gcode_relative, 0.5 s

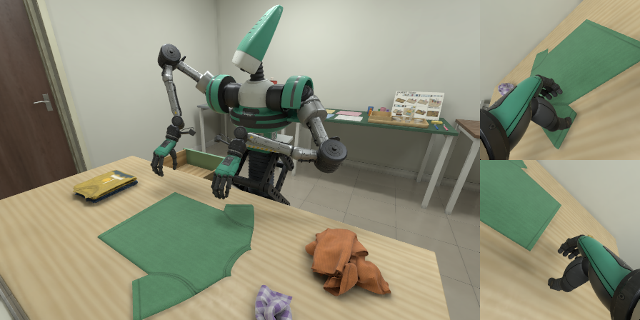R 417 -246 863, 0 0 -100, 100 1 0, 61, tips 15 10 124, 21 86 126, 4 86 125, -12 86 122, -26 85 110. L 420 68 857, 0 0 -100, -100 0 0, 58, tips 15 -11 124, 21 -83 125, 4 -85 125, -12 -84 121, -28 -85 109. Base. Camera 1004 519 1286, -78 -50 -38, -54 84 -1

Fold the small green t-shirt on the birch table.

T1 G91 G1 X29.2 Y55.2 Z-22.2 A0.0 B0.0 C0.0 S44.8
T1 M100 (thumb) 0.0 5.2 0.1
T1 M100 (index) -0.1 -6.3 0.2
T1 M100 (middle) 0.1 -8.0 0.1
T1 M100 (ring) 0.1 -8.1 0.0
T1 M100 (little) 0.5 -5.9 0.1
T2 G91 G1 X-21.3 Y44.0 Z-18.8 A-0.1 B0.3 C0.0 S44.3
T2 M100 (thumb) -0.8 -4.9 -0.2
T2 M100 (index) 0.0 4.7 0.0
T2 M100 (middle) 0.0 4.9 0.1
T2 M100 (ring) 0.0 6.1 0.0
T2 M100 (little) 0.1 4.8 0.0
